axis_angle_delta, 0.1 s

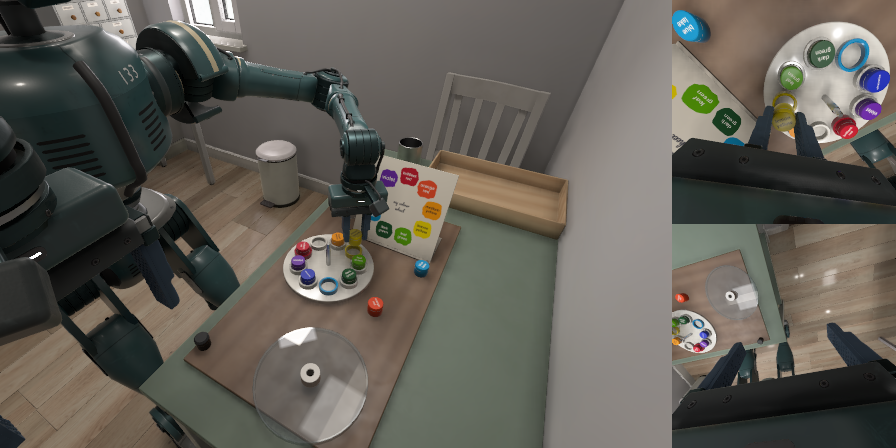R 438 -220 338, 0 0 -100, 0 -100 0, 110. L 423 249 79, 0 0 -100, -77 -64 0, 28. Base. Camera 653 -244 566, -38 67 -64, 87 49 0

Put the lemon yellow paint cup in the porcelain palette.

right position: 0.0 0.0 0.0
left position: 0.0 0.1 -1.0; rotation: 0.50 -0.87 -0.01 0.2; gripper: 2.5
base: 0.0 0.0 0.0
